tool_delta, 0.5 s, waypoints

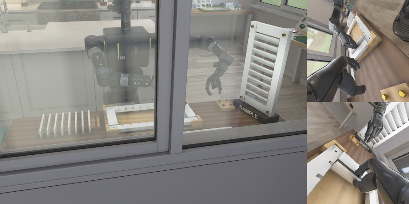R 165 812 1547, 21 97 -13, 96 -18 20, 5, tips 15 35 124, 24 54 126, 7 55 125, -10 43 56, -22 41 51. L 384 747 1639, 16 91 -39, 92 0 39, 53, tips 15 -13 124, 24 -81 126, 6 -81 125, -10 -40 66, -22 -39 59. Base. Camera 1653, 1 45 89, 100 -1 0

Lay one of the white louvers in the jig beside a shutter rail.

R501497504500500500495t502518493i498490495m498493496r500500500l500500500 L500500500500500500501t500500500i500500500m500500500r500501499l501500500 B500500500
